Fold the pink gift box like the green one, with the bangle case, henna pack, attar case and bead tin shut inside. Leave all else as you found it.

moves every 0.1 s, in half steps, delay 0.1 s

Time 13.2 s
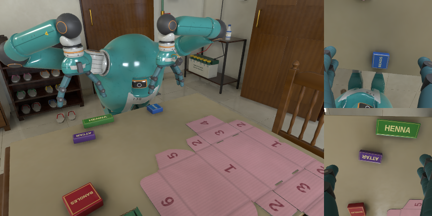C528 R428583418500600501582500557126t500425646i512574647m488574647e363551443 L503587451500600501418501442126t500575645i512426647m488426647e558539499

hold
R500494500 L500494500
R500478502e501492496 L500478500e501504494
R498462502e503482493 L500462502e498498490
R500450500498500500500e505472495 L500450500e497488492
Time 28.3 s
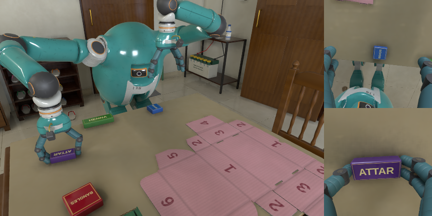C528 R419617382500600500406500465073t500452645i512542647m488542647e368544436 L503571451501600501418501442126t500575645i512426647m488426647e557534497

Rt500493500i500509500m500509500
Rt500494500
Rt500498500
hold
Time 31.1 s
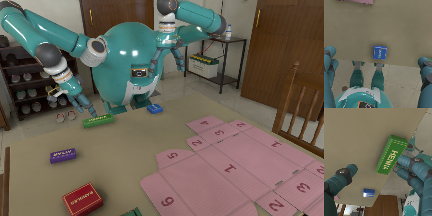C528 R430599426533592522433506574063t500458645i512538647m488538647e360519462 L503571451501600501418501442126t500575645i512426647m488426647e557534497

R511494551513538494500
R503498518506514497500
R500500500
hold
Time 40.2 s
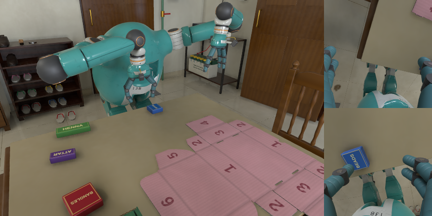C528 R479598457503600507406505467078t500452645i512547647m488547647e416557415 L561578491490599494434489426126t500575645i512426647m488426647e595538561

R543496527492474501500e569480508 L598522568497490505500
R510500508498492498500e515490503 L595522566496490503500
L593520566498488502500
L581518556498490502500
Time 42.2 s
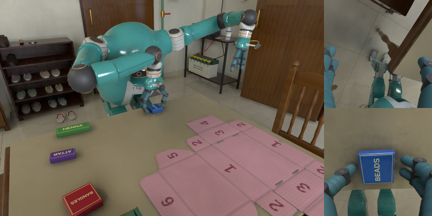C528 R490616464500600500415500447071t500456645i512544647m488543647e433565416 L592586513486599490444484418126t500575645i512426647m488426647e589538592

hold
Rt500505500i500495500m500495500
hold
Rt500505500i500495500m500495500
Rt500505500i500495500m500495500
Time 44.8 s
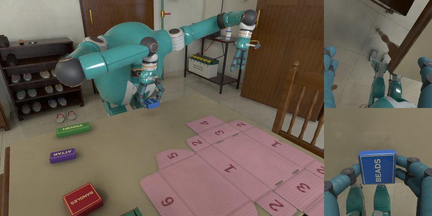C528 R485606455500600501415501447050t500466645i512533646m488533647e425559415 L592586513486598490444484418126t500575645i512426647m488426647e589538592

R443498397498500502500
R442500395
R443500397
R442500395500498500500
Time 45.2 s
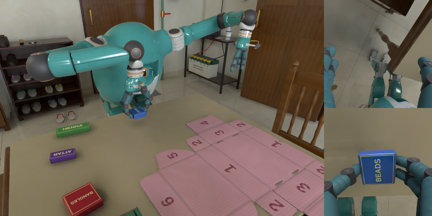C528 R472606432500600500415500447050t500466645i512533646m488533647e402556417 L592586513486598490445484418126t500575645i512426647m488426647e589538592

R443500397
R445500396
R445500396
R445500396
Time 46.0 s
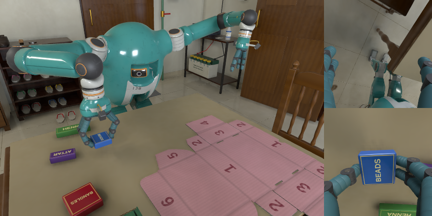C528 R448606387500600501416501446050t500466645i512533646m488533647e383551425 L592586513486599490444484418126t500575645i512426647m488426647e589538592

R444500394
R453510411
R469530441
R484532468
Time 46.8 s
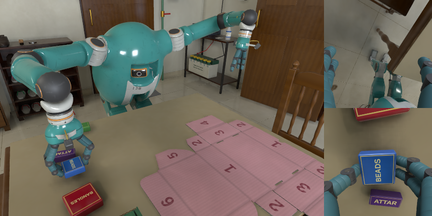C528 R435611364500600500416500446050t500466645i512533646m488533647e388555422 L592586513486599490444484418126t500575645i512426647m488426647e589538592

R500500500500500500500
R500504500
R500514502
R500524502
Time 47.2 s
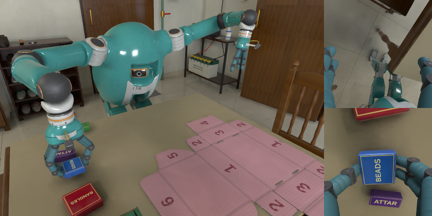C528 R435612364500600500416500446050t500466645i512533646m488533647e388555422 L592586513486599490444484418126t500575645i512426647m488426647e589538592

R500526500
R500520500
R500510500
hold
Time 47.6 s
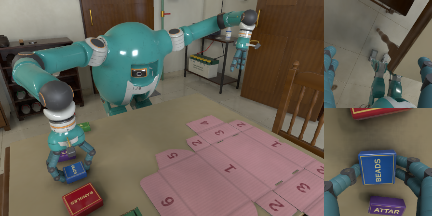C528 R435616364500600500416500446050t500466645i512533646m488533647e388557422 L592586513486599490444484418126t500575645i512426647m488426647e589538592

hold
Rt500510498i500492499m500492499
Rt500503500i500497500m500497500
Rt500499500i500501500m500501500
Rt500498500i500502500m500502500
Rt500497500i500503500m500503500
Rt500496500i500504500m500504500
Rt500494500i500506500m500506500
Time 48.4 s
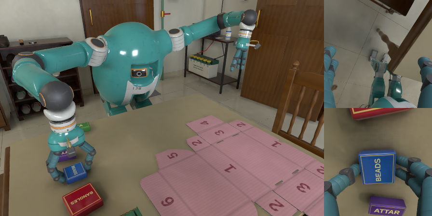C528 R435616364500600500416500446055t500463645i512535647m488535647e388557422 L592586513486599490444484418126t500575645i512426647m488426647e589538592

hold
hold
hold
hold
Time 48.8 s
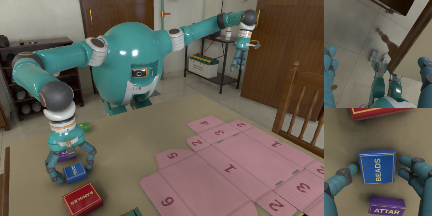C528 R435616364500600500416500446066t500458645i512541647m488541647e388557422 L592586513486599490444484418126t500575645i512426647m488426647e589538592

hold
R500496500
R500482500
R500466500
R500452500
R500446500
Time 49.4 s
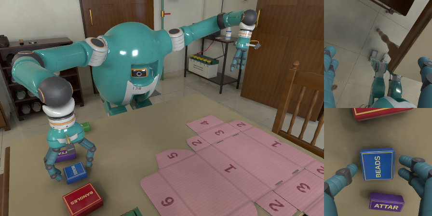C528 R435613364500600500416500446066t500458645i512541647m488541647e388555422 L592586513486599490444484418126t500575645i512426647m488426647e589538592

R500462500
hold
hold
hold
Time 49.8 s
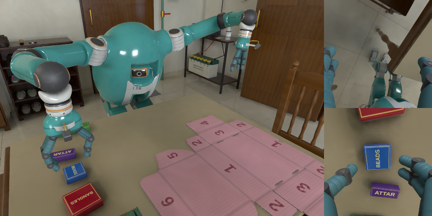C528 R435605364500600500416500446066t500458645i512541647m488541647e388553422 L592586513486599490444484418126t500575645i512426647m488426647e589538592

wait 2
B502496502
B505490507
B508482512
B511475515
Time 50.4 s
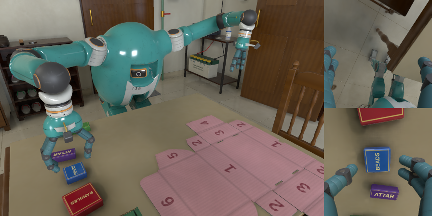C528 R437605361500600500417500445066t500458645i512541647m488541647e388553420 L592586512486598489446484418126t500575645i512426647m488426647e588538591

L500498498 B514471518
B516468520
B516467521
B515467520
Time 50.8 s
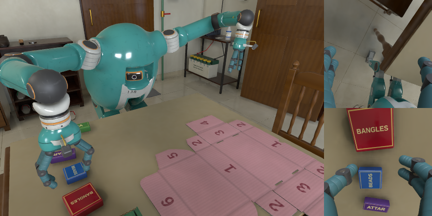C528 R440605348500600500420500440066t500458645i512541647m488541647e389553405 L587586507487598489450484415126t500575645i512426647m488426647e579538587

B514470519
B512475516
B509481513
B506487508
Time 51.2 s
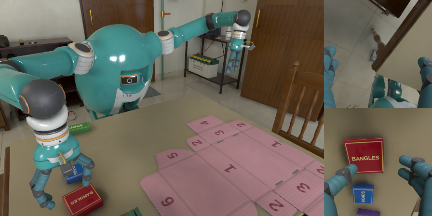C528 R444605336500600500423500436066t500458645i512541647m488541647e390553389 L582586502488599488455484412126t500575645i512426647m488426647e570538581

hold
hold
hold
hold
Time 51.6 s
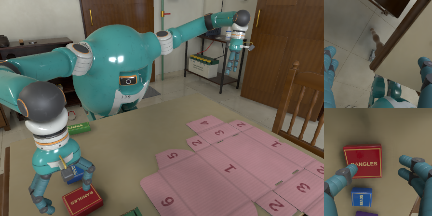C528 R445605334500600500424500435066t500458645i512541647m488541647e391553385 L581586502488599488456484412126t500575645i512426647m488426647e567538580

hold
hold
hold
hold
R541500501492500491500t500508500i500492500m500492500 L479506461499492504500t500492500i500508500m500508500
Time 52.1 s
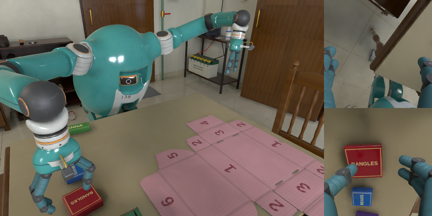C528 R445605334500600500424500435066t500458645i512541647m488541647e391553385 L581586502488599488456484412126t500575645i512426647m488426647e568538580

R582500502487500484500t500512500i500488500m500488500 L456512423497486509500t500488500i500512500m500512500
R600500500484500480500t500512500i500488500m500488500 L446516406496482513500t500489500i500511500m500511500
R600498500482502481500t500512500i500488500m500488500 L446516406496482513500t500491500i500511500m500511500
R598496503482502481500t500503499i500497499m500497499 L447514408496482511500t500493500i500511500m500511500
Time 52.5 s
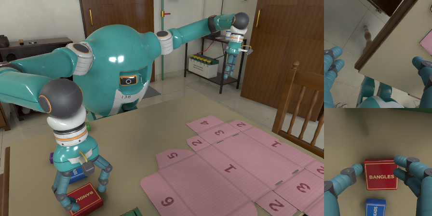C528 R459605334509599492424502435046t500468645i512531647m488531647e394555384 L574588489484598485464480409110t500564646i512437647m488437647e573541571

R598498503482500479500t500502500i500497500m500497500 L446514406494482511500t500494500i500511500m500511500e523516427
R596500501482500479500t500502500i500498500m500498500 L446514406494482513500t500494500i500511500m500511500e519514425
R596500501484502480500t500508499i500494499m500494499 L447514408496482511500t500494500i500511500m500511500e515512424
R598500501484502480500t500501500i500499500m500499500 L447516408496482511500t500493500i500511500m500511500
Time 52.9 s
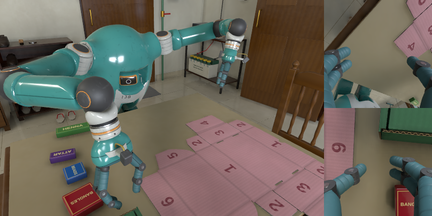C528 R480605334523595479424504436036t500473645i512526646m488526647e402558382 L562591469477595480479475405088t500556646i512450647m488450647e578544554

R598500501482500479500t500505499i500496499m500495499 L447516408496482511500t500492500i500511500m500511500
R598500501482500479500t500499501i500500501m500500501 L449514408496482513500t500491500i500512500m500512500
R598500503482502481500 L447514408494482513500t500491500i500512500m500512500
R596500503482502481500 L447514408494482511500t500491500i500512500m500512500
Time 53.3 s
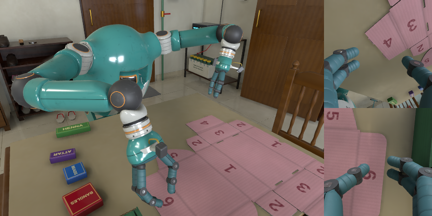C528 R502604333536588468424508435027t500478645i512522646m488522646e412562381 L550594448473593475494472404066t500547646i512464647m488464647e579548536

R596500501484500480500 L447514408496482511500t500490500i500506500m500506500e488512423
R596500501484500479500e556516506 L447514408496482511500t500489500i500506500m500506500e484510422
R598500501482502479500e559516512 L447514408496482511500t500488500e478512423
R598496501482502479500 L447512408494482511500t500497499i500504499m500504499
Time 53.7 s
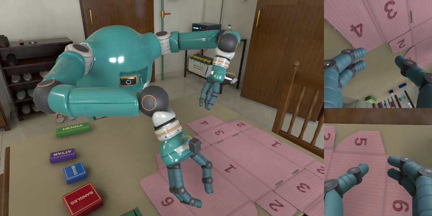C528 R523605334547577458425511435030t500476646i512523647m488523647e424566382 L539598429469590469509470405044t500535646i512474647m488474647e577551519

R598504503482500481500 L447516410496482511500t500490497i500509498m500509498
R598502501482500481500 L447516408496480511500t500497499i500502499m500502499
R598500501482502481500 L447514408496480511500t500490498i500506499m500506499
R598500501482502481500 L447516408496482513500t500499501i500496501m500496501
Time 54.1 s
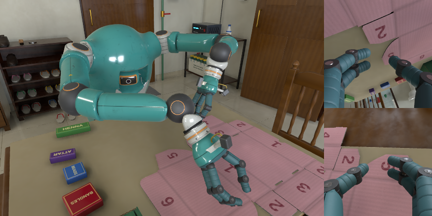C528 R544604333557564448426513434030t500476646i512523647m488523647e439570386 L527600408467586462524469408027t500525644i512481646m488481646e570555502

R592502502484502480500 L450514416496484511500
R555502500490500488500 L468510447495490507500
R518500501
hold
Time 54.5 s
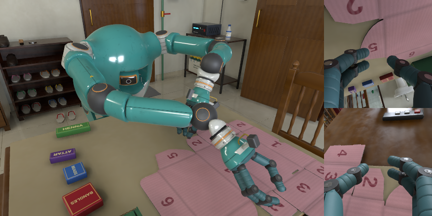C528 R562604334564551442427515433030t500476646i512523647m488523647e454573394 L517603392465583456536469412029t500524645i512478647m488478647e560558489

L500498502
hold
hold
R500502498
R499502496
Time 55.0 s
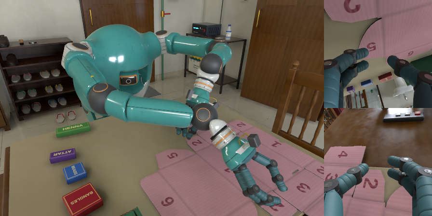C528 R562604334564550442427515433030t500476646i512523647m488523647e455573394 L517603392465582456537468412029t500524645i512477647m488477647e561558489

hold
hold
hold
R497524505 L506526497500498500500
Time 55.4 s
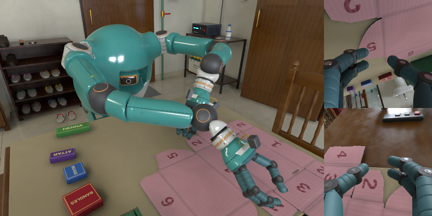C528 R562604333564550442427515433030t500476646i512523647m488523647e455573394 L517603392465582456537468412029t500524645i512477647m488477647e561558489

R496548509 L509552494500496500500
R497554509 L508556497
R499538506 L508540497500498500500
R497526507 L508526497500496500500
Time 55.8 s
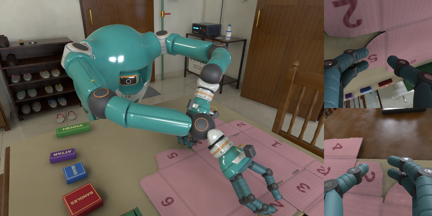C528 R562612335564550442427515433030t500476646i512523647m488523647e454577394 L519612391466582455538469413029t500524645i512477647m488477647e561563489

R496516511 L507516495
R494506521500498500500 L504508501500500500500
R487504531 L498504513500504500500
R478504536505498505500 L487504527500512498500
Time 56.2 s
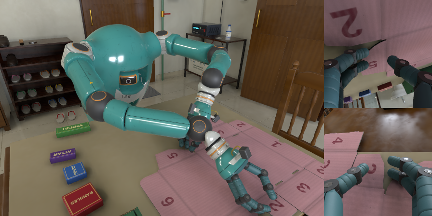C528 R560615338564550442428515432030t500476646i512523647m488523647e452580394 L520615391466582455539468413029t500524645i512478646m488477647e561565489

R473502543510498510500m500500499 L473502540500520498500
R472504548513496514500 L466500547502524498500i500496501
R472504548513496514500 L466500549500524498500
R472502546513498514500 L468500548500520500500i500495501e516494521
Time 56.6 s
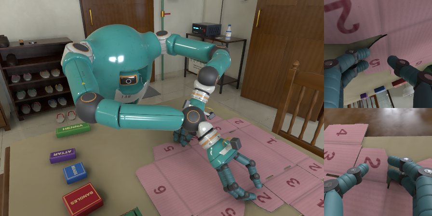C528 R555615348562558447428514432029t500476646i512523647m488522646e445579391 L514615400461583460526468409029t500524645i512479646m488477647e563565492

R470502548513498514500 L468502548500516500500
R470504548513498514500 L468502548500514500500i500495501
R472504548513496514500 L468502548500512500500i500495502
R472504548510496512500m500501501 L470502548500512500500
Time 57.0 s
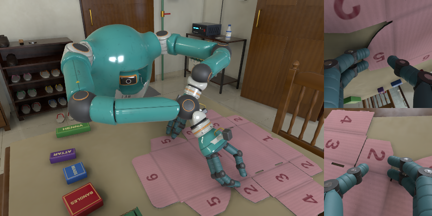C528 R549615358556568453428512431030t500476646i512523647m488523646e441577388 L507615410457583464515467407029t500524645i512479646m488477647e567564497

R470504550508496509500 L468502550500512500500i500494502
R470504550507498507500 L468502550500512500500
R470506550505498505500 L468502550500512500500i500493502
R471506552505496505500 L468502548500512500500
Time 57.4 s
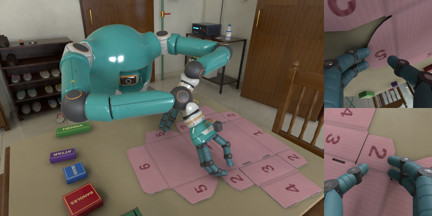C528 R543615368553573458429511430030t500476646i512523647m488524647e437576387 L500615421454583468507467406029t500524645i512479646m488477647e569564501

R471506552505496505500 L468502548500512502500i500492502
R470506550505496505500 L468502548498512502500
R468506550505496505500 L468502550498512502500i500492502
R468506550507496505500 L470504550500512500500e506494511
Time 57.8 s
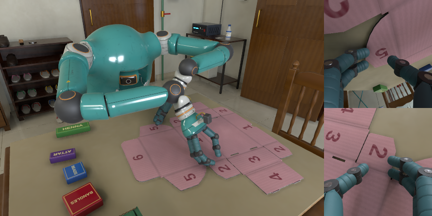C528 R536615379552576461431510428030t500476646i512523647m488524647e433576385 L494615432451582471498466406029t500524645i512479646m488477647e571564505

R468506550507496505500m500499500e485494495 L470504550500512500500i500491502
R466506549505496505500 L473504552500514502500
R461506546505498505500 L477504553498518502500
R456506538505500505500 L484504556499524504500i500490502
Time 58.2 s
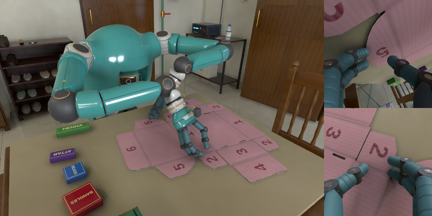C528 R529615389551578465433510426030t500476646i512523647m488523647e429575384 L488615443448582475489465407029t500524645i512479646m488477647e573563508

R451506531505502505500 L492502554497528505500
R447506524505502505500 L501504551497528505500
R443504521503504504500m500502501 L505504550499526504500i500490502
R443504521502504502500m500503501 L508504545501520504500i500490502
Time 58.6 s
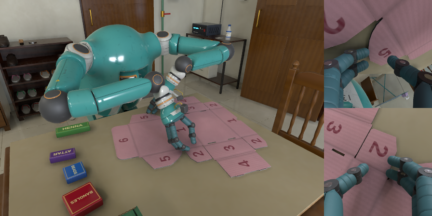C528 R519615395548581466432510427028t500476646i512523647m488520646e424574383 L486615454441579484473462412029t500524645i512478646m488477647e575565514

R445504520502504500500m500504502 L512504543499518504500i500489502
R449504519m500505502 L513504536499514504500
R456502516500504502500 L512500530501512504500
R473486507m500506501 L506486521500508502500i500488503
